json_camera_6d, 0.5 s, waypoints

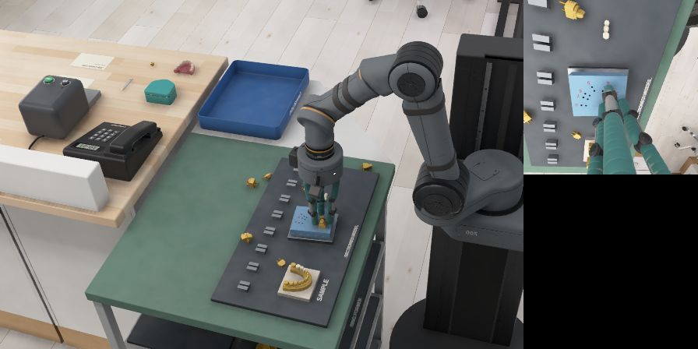R 142 97 1676, 8 75 66, 85 -40 35, 25. Base. Camera 1255, -9 -74 -66
{"arm": {"position": [0.142, 0.097, 1.676], "rotation": [-0.526, -0.532, 0.663, 0.847, -0.400, 0.351], "gripper": 0.025}, "base": [0.000, 0.000, 0.000]}

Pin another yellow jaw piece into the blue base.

{"arm": {"position": [0.147, 0.060, 1.661], "rotation": [-0.417, -0.574, 0.705, 0.906, -0.320, 0.275], "gripper": 0.026}, "base": [0.000, 0.000, 0.000]}
